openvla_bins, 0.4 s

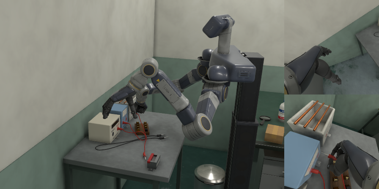R -53 133 2042, -41 88 25, 36 -10 93, 3, tips 18 34 106, 19 58 108, 7 45 64, -10 43 57, -22 42 51. L -87 84 1264, -2 95 33, 99 5 -10, 96, tips 15 12 123, 21 -106 124, 4 -106 125, -13 -107 122, -28 -104 102. Base. Camera 874, 2 -95 -32

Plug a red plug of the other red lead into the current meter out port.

128 160 138 127 129 128 0 128 128 128 128 128 128 128 128 127 128 128 127 128 128 128 128 128 128 128 128 128 255 128 128 128 128 128 128 128 128 128 128 128 128 128 128 128 128 128 128
